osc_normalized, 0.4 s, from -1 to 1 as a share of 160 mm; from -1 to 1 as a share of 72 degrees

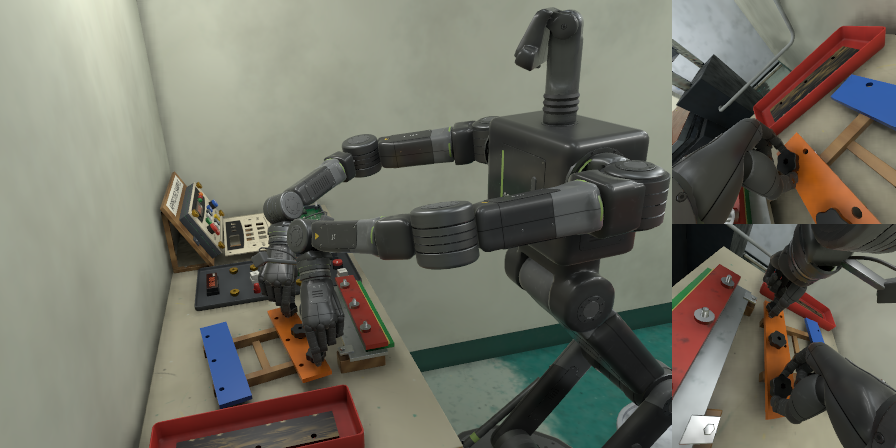R 569 -96 50, 0 0 -100, 35 94 0, 15, tips 15 26 124, 15 69 125, 6 44 67, -10 40 60, -21 40 54. L 543 82 49, 0 -1 -100, -9 -100 1, 17, tips 15 -25 124, 15 -70 125, 6 -44 66, -10 -40 58, -21 -40 53. Base. Camera 653 870 637, -19 -90 -38, -97 23 -7

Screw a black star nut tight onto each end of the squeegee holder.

[-0.102, -0.020, 0.324, 0.000, 0.001, 0.014, 0.99, 0.000, 0.000, 0.000, 0.000, 0.000, 0.000, 0.000, 0.000, -0.012, 0.001, 0.006, -0.016, -0.002, 0.008, -0.013, -0.046, -0.009, 0.317, 0.001, 0.001, -0.070, 0.95, 0.000, 0.000, 0.000, 0.000, 0.000, 0.000, 0.000, -0.006, -0.006, 0.001, -0.010, -0.002, -0.003, -0.008, -0.006, 0.000, 0.000, 0.000]
